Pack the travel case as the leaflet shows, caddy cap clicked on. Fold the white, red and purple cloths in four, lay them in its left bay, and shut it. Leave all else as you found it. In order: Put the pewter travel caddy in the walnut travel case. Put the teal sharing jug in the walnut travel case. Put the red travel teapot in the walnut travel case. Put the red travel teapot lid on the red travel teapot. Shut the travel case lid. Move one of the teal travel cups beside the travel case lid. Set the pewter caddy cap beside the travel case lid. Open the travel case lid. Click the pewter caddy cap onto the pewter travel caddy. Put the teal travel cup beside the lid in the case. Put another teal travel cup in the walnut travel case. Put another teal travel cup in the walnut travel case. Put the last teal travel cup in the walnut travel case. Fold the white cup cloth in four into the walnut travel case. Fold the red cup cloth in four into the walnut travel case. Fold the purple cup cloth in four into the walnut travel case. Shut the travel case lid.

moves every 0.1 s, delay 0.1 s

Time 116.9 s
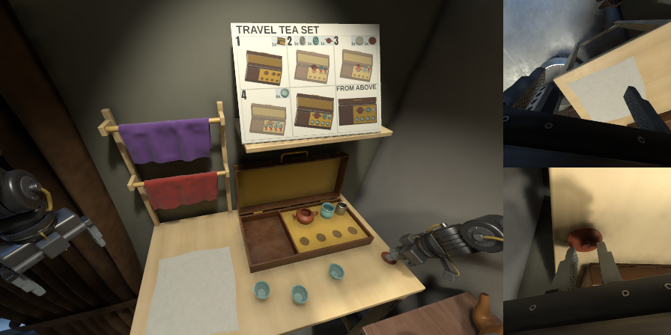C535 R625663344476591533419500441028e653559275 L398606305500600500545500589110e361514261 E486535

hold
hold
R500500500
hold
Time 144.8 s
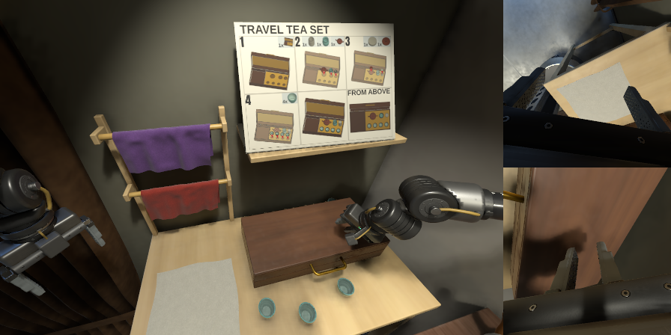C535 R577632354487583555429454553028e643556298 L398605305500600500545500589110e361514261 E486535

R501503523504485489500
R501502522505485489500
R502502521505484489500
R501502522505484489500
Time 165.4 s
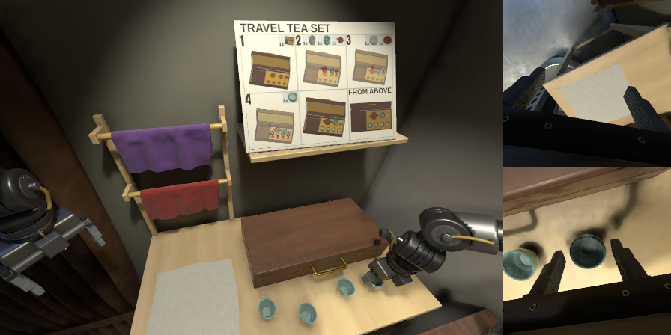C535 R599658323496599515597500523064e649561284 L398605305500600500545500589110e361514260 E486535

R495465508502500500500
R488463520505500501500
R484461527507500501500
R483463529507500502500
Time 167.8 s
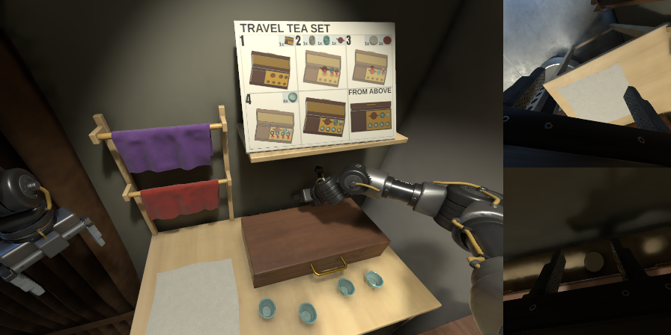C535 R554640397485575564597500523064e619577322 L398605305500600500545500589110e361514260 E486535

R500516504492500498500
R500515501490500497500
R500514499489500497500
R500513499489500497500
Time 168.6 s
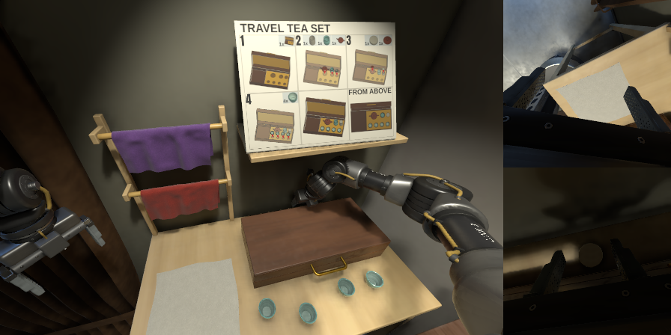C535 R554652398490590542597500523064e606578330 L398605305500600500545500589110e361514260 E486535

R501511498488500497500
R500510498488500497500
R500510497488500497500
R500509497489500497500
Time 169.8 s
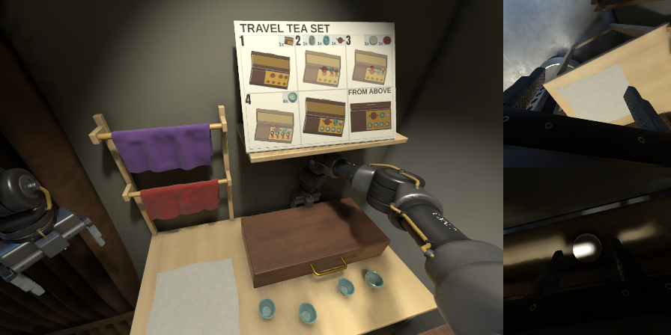C535 R554661397496599514597500523064e587578338 L398605305500600500545500589110e361514260 E486535

R500508499497500499500
R501508499497501499500
R500508499497500499500
R500508499
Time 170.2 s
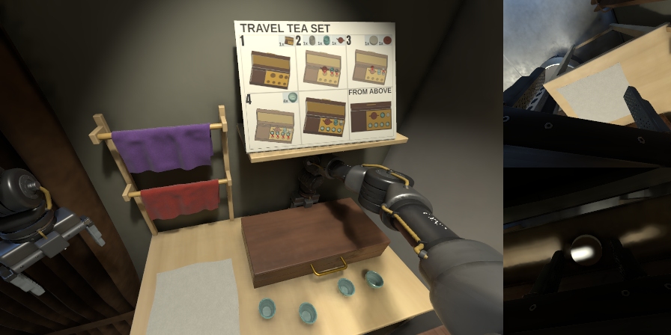C535 R554665396498600509597500523064e582579339 L398605305500600500545500589110e361514260 E486535

R500505500498500500500
hold
hold
hold
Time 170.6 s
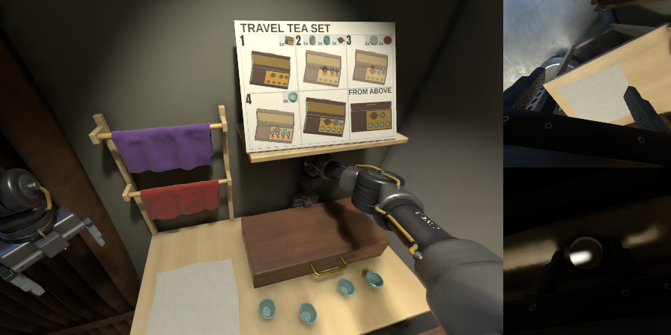C535 R554667396498600506597500523064e579579340 L398605305500600500545500589110e362514260 E486535

R500500500501500500497
hold
R500500500500500500497
hold
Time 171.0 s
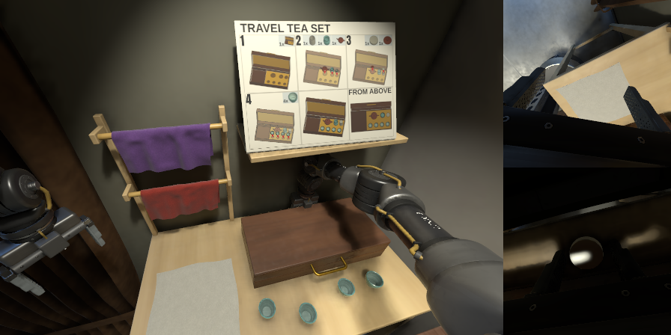C535 R554667396498600507597500523058e579580339 L398605305500600500545500589110e361514260 E486535

R500500500500500500497
hold
R500500499500500500497
hold
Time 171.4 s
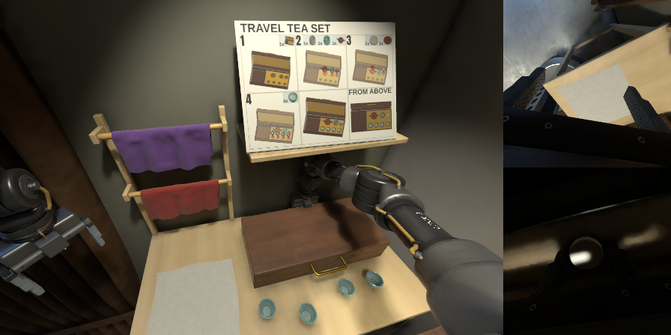C535 R554667396498600507597500523052e579580339 L398605305500600500545500589110e362514260 E486535

R500500500500500500497
hold
R500499500500500500497
hold
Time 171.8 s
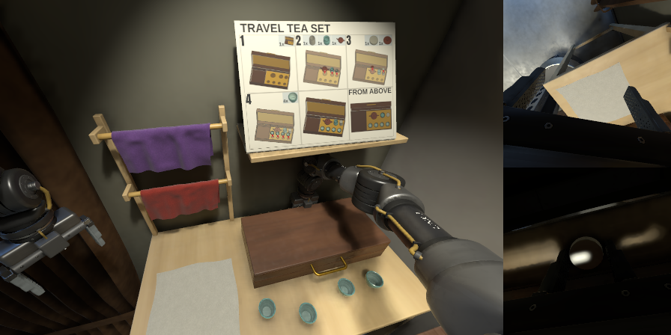C535 R554667396498600507597500523046e579580339 L398605305500600500545500589110e362514260 E486535

R500500500500500500497
R500500500
R500500500500500500497
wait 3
R500497500501500500500
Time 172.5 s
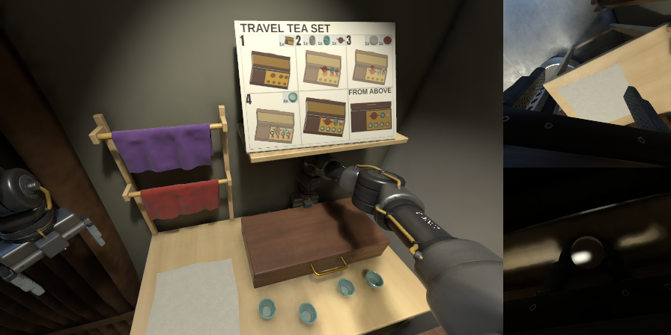C535 R554667396498600507597500523044e579580339 L398605305500600500545500589110e362514260 E486535

R500493500502500500500
R500491500503500501500
R500491500503500501500
R500491501503500501500
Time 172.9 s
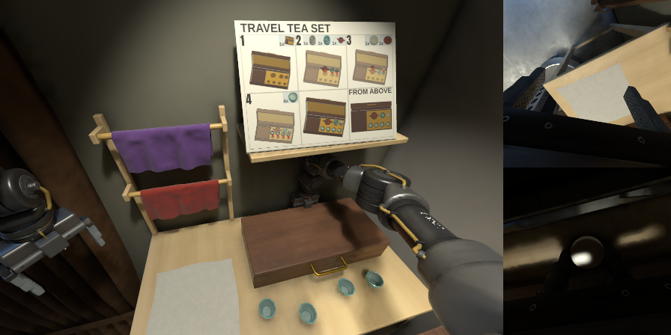C535 R554665396498600509597500523044e582579339 L398605305500600500545500589110e362514260 E486535

R500491501503500501500
R500491501503500501500
R500491501504500501500
R499491501506500501500e518497494
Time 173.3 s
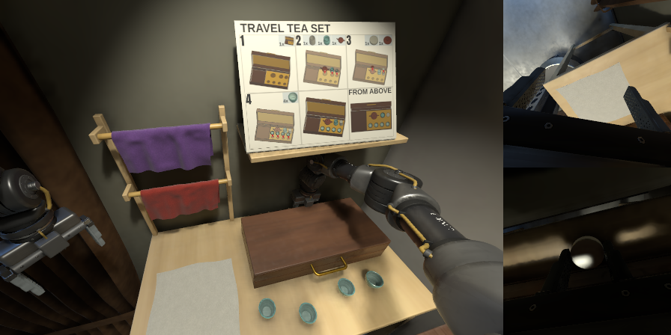C535 R554661397497599514597500523044e587578338 L398605305500600500545500589110e362514260 E486535

R500491501509500502500e525496492
R500490502511500503500e528499489
R500489502512500503500
R500489502512500503500
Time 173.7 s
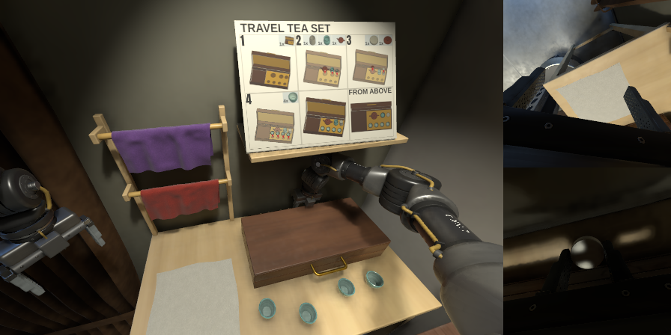C535 R554657398494597525597500523044e596577335 L398605305500600500545500589110e362514260 E486535

R499489502512500503500
R499488501512500503500
R499487501511500503500
R500486501511500503500
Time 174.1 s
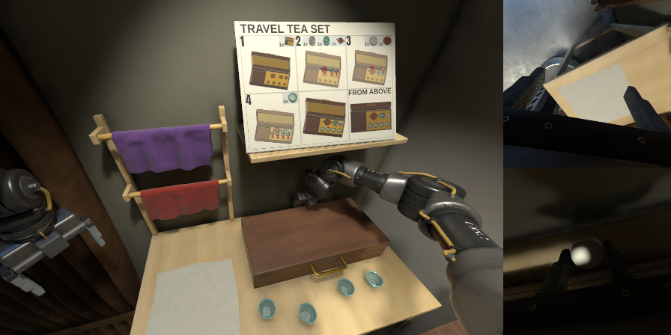C535 R553653398490591541597500523044e606578330 L398605305500600500545500589110e361514260 E486535

R500486501511500503500
R500486500511500503500
R500486500511500503500
R501485497509500502500
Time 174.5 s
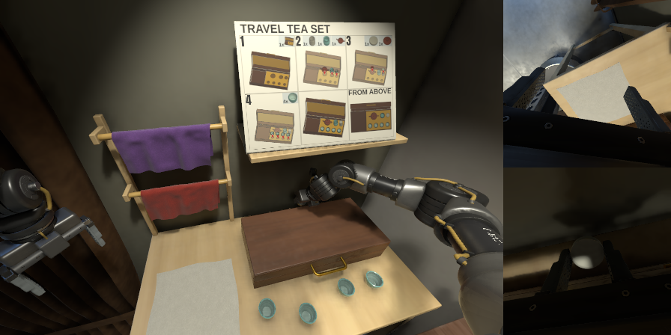C535 R553647399487583555597500523044e613579325 L398605305500600500545500589110e361514260 E486535

R501483495507499501500
R502482493506499501500
R501483493506500502500
R502483493506500502500
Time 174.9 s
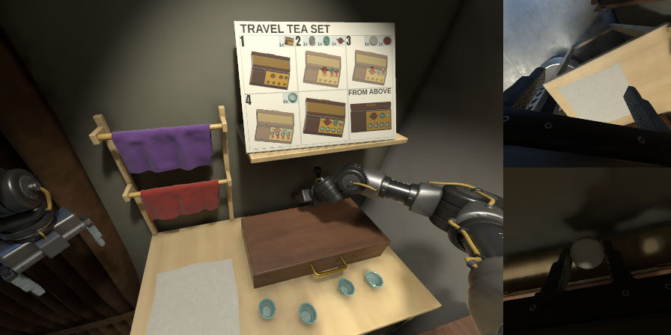C535 R554640397485576564597500523044e619578321 L398605305500600500545500589110e361514260 E486535

R502484493505500501500
R501489496
hold
hold
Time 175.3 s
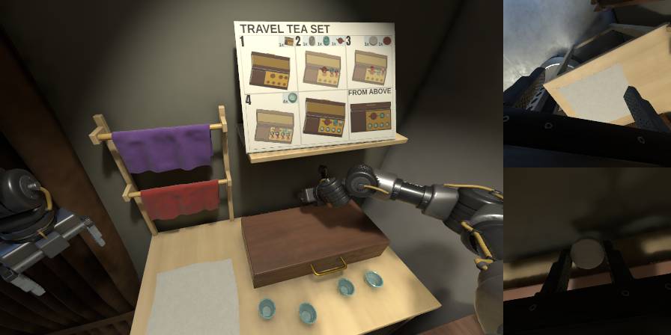C535 R555634394484571569597500523044e623577319 L398605305500600500545500589110e361514260 E486535

hold
hold
R516498485496500499500e511489493
R533497471491500498500
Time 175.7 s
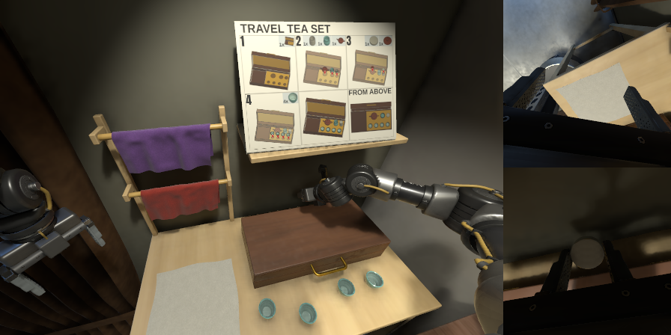C535 R555634394484571568597500523044e623576318 L398605305500600500545500589110e361514260 E486535

R542495464489500497500
R543496463488500497500
R542496464487500497500
R541497464487500497500
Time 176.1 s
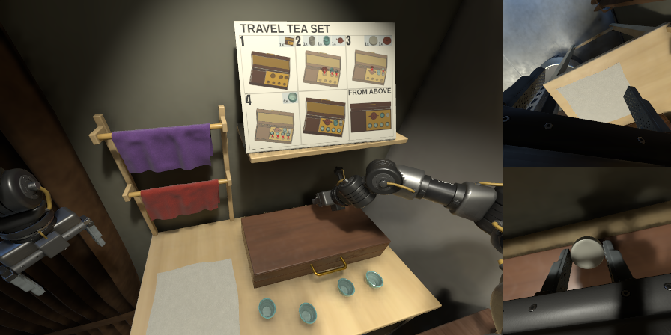C535 R569633382486580558597500523044e632569311 L398605305500600500545500589110e361514260 E486535

R538499465488500497500
R536501466489500498500
R534502466490500498500
R534503466490500498500
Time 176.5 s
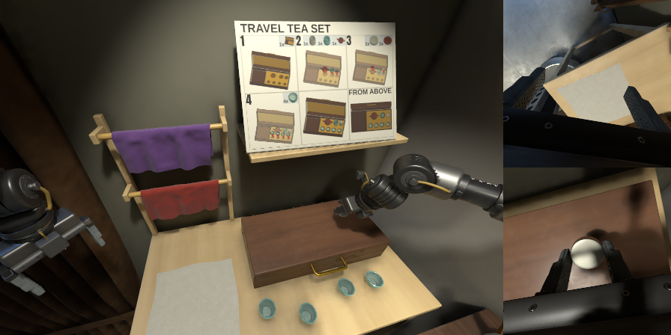C535 R585632368489589545597500523044e641563301 L398605305500600500545500589110e362514260 E486535

R533503467490500497500
R532502468490500497500
R532502468490500497500
R532503467490500498500
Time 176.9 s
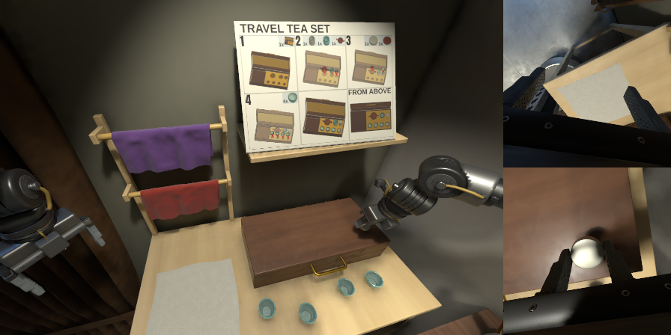C535 R598633354493594532597500523044e647559291 L398605305500600500545500589110e361514260 E486535

R532509466490500498500
R531515465490500498500
R531519464490500498500
R528519466491500498500
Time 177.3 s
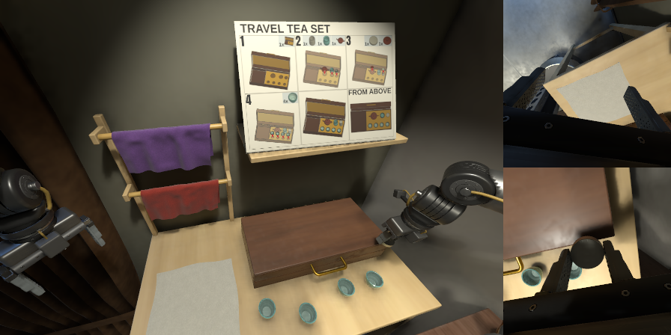C535 R611637341495598519597500523044e651556281 L398605305500600500545500589110e361514260 E486535

R519521477494500498500
R509524488496500499500
R503526496
R502527497499500499500
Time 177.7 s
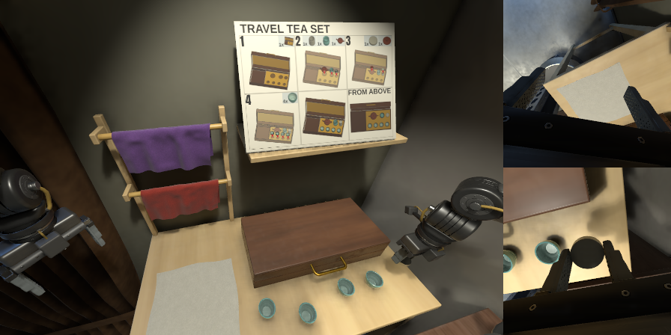C535 R620646331497600510597500523044e652555277 L398605305500600500545500589110e361514260 E486535

R502527497499500499500
R502527496
R502527496499500500500
R502525496
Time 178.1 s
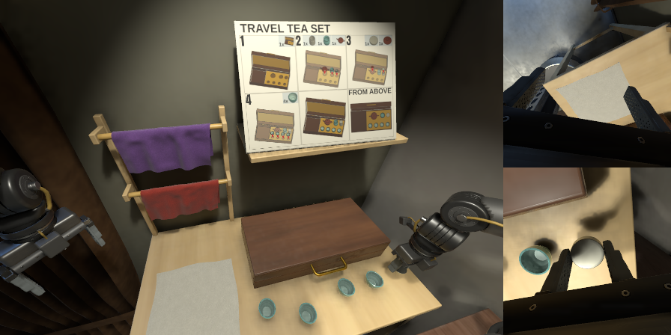C535 R621657329498600508597500523044e651558280 L398605305500600500545500589110e361514260 E486535

R501516498
hold
hold
hold
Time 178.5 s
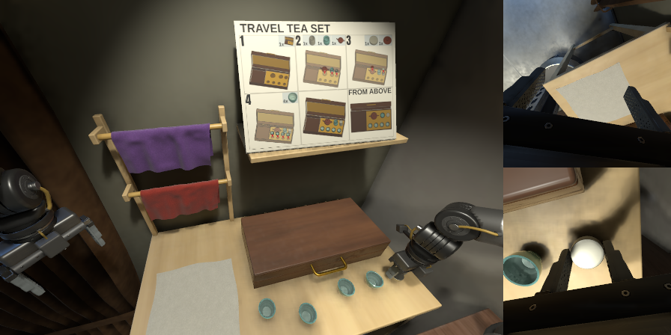C535 R621664328498600507597500523044e650560281 L398605305500600500545500589110e361514260 E486535

hold
hold
R500500501
hold
hold
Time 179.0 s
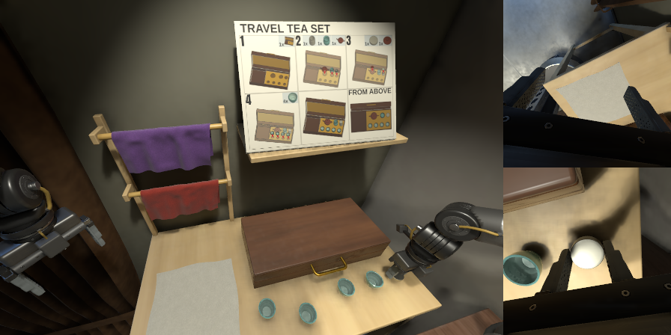C535 R621664328498600507597500523044e651560281 L398605305500600500545500589110e361514260 E486535

hold
R500502500
R500504500
R500505500
R499504500
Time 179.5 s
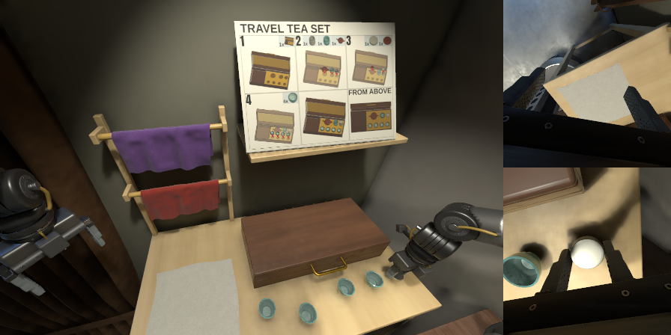C535 R621665329498600507597500523044e650560282 L398605305500600500545500589110e361514260 E486535

R499504500
R500504500
hold
hold
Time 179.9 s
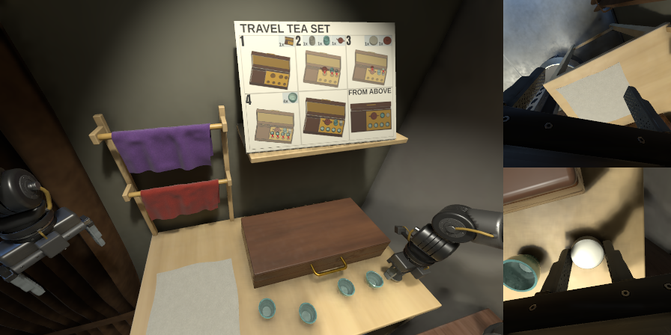C535 R621667329498600507597500523044e650561283 L398605305500600500545500589110e361514260 E486535

R500500499
hold
hold
hold
R500500500500500500516
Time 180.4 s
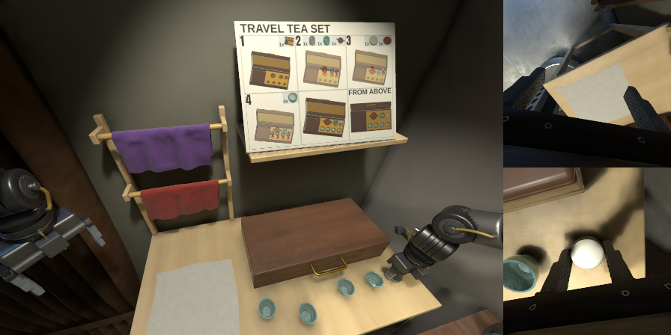C535 R621667329498600507597500523044e650561283 L398605305500600500545500589110e361514260 E486535

hold
hold
hold
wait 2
R500489500
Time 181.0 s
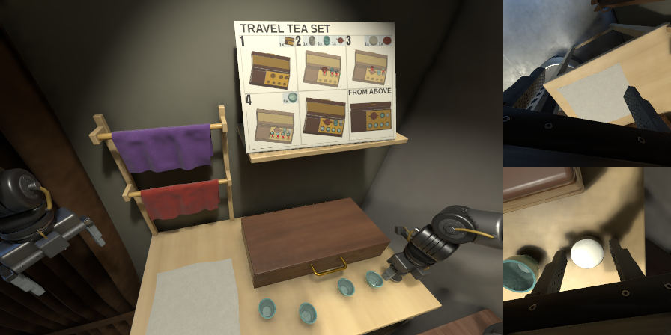C535 R621667329498600507597500523060e650561283 L398605305500600500545500589110e361514260 E486535

R500477500
R500471500
R499472500
R493478502501495499500
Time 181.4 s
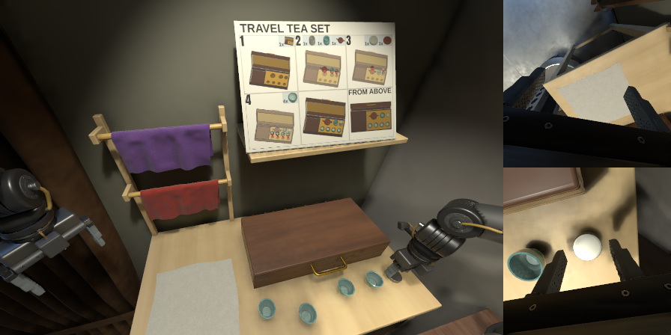C535 R621660329498600507597500523060e651558280 L398605305500600500545500589110e361514260 E486535

R487484504503490499500
R483488506504486499500
R483488506504486498500
R483488505504486498500
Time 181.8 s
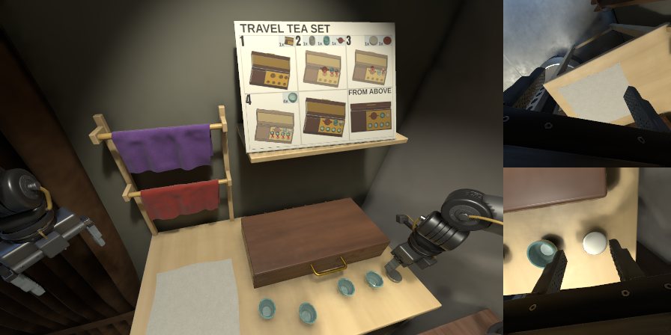C535 R617652330498599511594498535060e651557279 L398605305500600500545500589110e361514260 E486535

R482488505504486499500
R482488506504486499500
R482487506504486499500
R483488505504487499500
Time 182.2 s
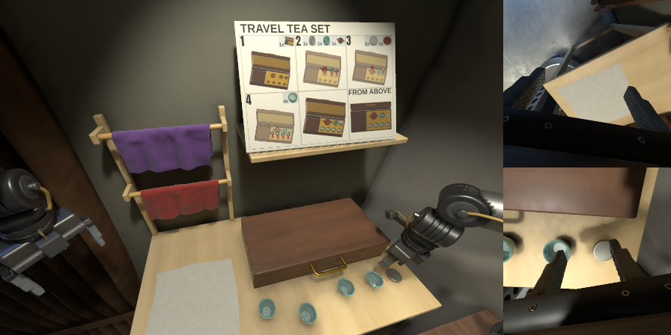C535 R610647332498599516585493552060e651557281 L398605305500600500545500589110e361514260 E486535

R483488505504487498500
R483488505504486498500
R482487505504486499500
R482488505504486499500
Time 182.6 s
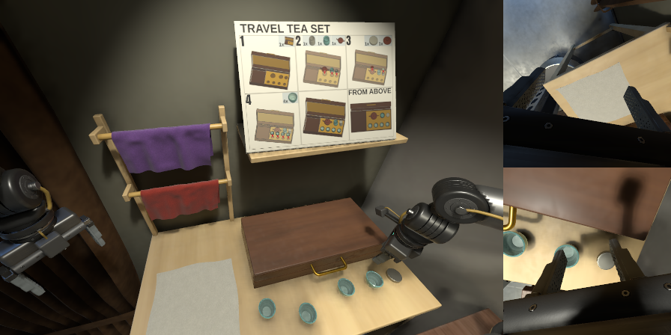C535 R603642334497598521573488567060e650558283 L398605305500600500545500589110e361514260 E486535

R484489505504487499500
R490493504502492499500
hold
hold
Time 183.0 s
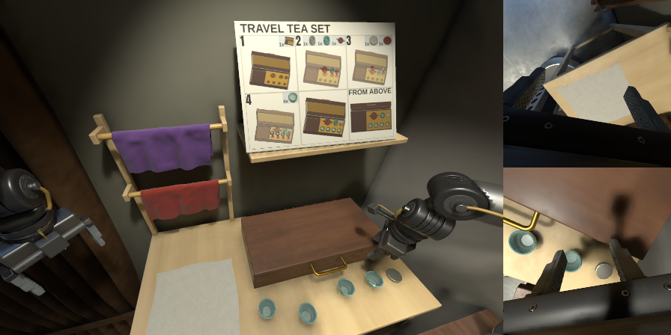C535 R597638336494597525560483578060e649558286 L398605305500600500545500589110e362514260 E486535

R500500499
hold
B496500500
B484500500
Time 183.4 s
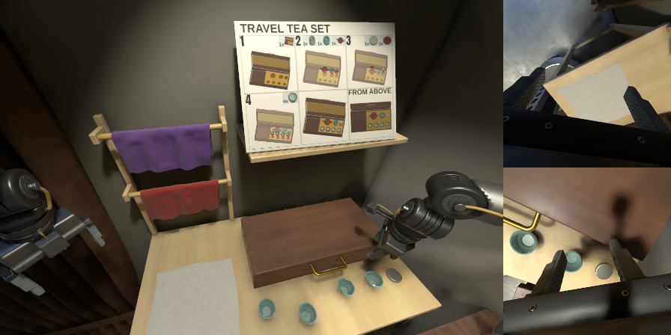C535 R596638336494597525560484578060e649559286 L398605305500600500545500589110e361514260 E486535

B472500501
B469500501
B477500500
hold
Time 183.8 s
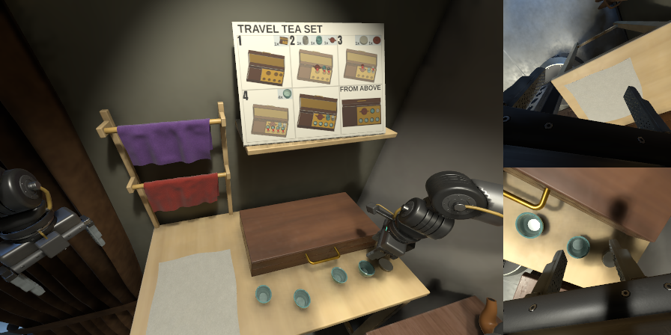C535 R596637337494597525560483578060e648559288 L398605305500600500545500589110e361514263 E486535

hold
hold
hold
hold
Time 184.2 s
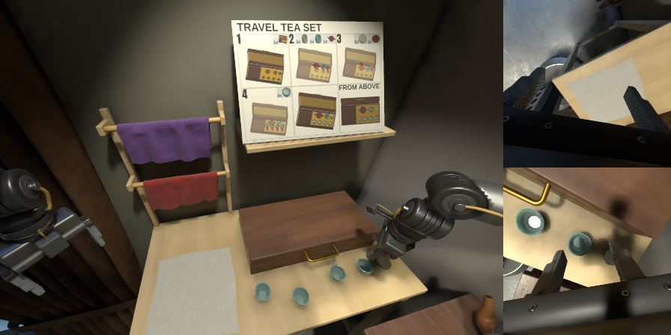C535 R596638335494597524560484578060e650558284 L398606304500600500545500589110e362514258 E486535

hold
hold
hold
hold
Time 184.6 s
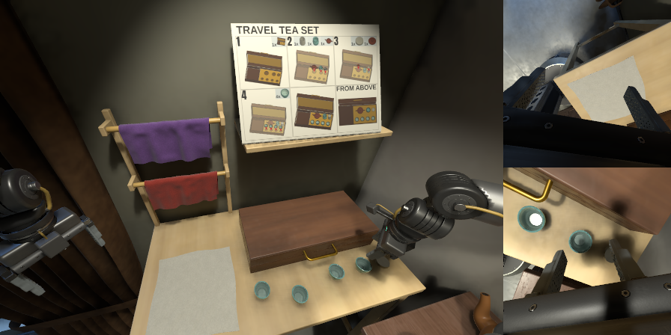C535 R596637336494597525560483578060e649559286 L398605305500600500545500589110e361514261 E486535

hold
R493500498501494498468
R485501498502488497500
R480502499502485496500
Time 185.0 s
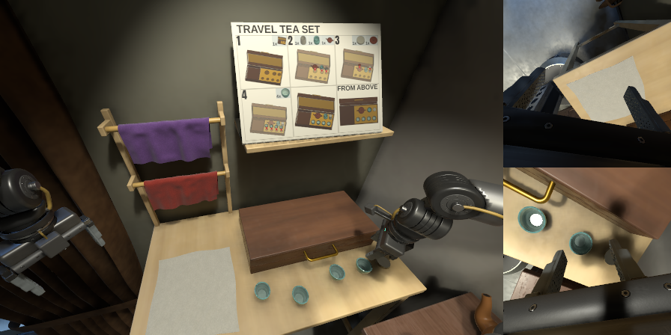C535 R594638336494597525556482581060e648559287 L398605305500600500545500589110e361514261 E486535

R480502500502486496500
R480502499502486496500
R480502498502485496500
R480502498502485496500
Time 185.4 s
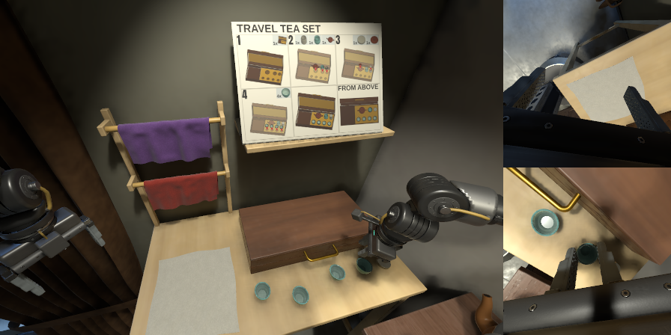C535 R586639335494596527537477590028e645563293 L398605305500600500545500589110e362514260 E486535

R481502499501486496500e488505520
R481502499501486496500e489500520
R480502499502485496500e488499520
R480502499502485496500e485500521
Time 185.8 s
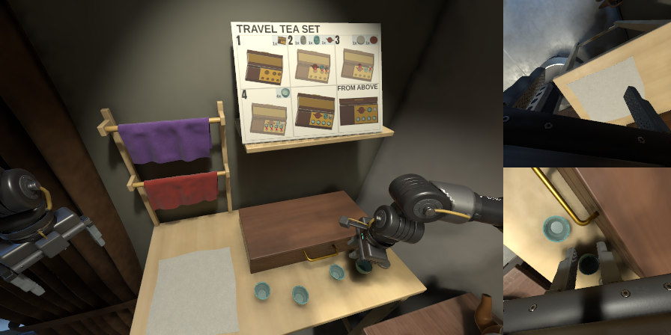C535 R578639335494596528516473595028e640565301 L398605305500600500545500589110e361514260 E486535

R481502498502485496500e485500520
R481502498502486496500e484498521
R480502498502485496500e482496522
R480502499502485496500e481495522
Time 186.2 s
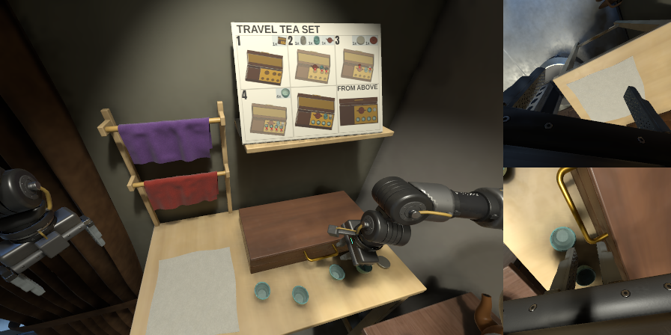C535 R570641334493595530494470595028e634565309 L398605305500600500545500589110e361514260 E486535

R481503499502486496500e482496521
R487506501503492498500e489501512
R495510502504497500500e498503503
R499512503505500502500e503505496
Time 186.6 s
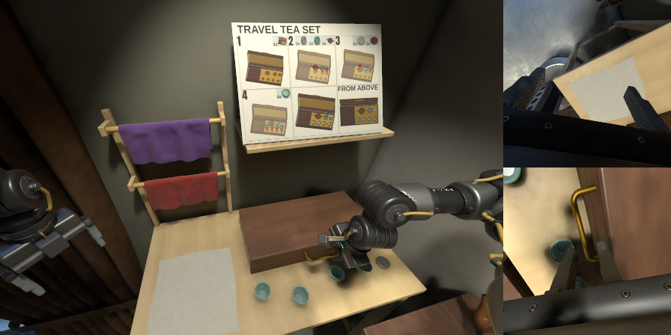C535 R564643335493594532478467592028e628564317 L398606305500600500545500589110e362514260 E486535

R501512503505500502500e504505494
R500507502
hold
R500500500
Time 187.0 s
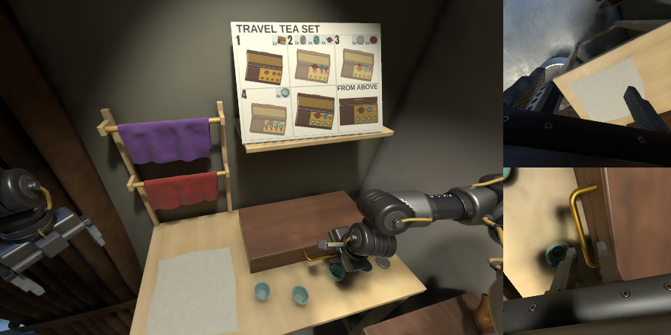C535 R564646336491593537479462590028e628565316 L398605305500600500545500589110e361514260 E486535

hold
hold
R499504501502500500500
R499509502504500501500
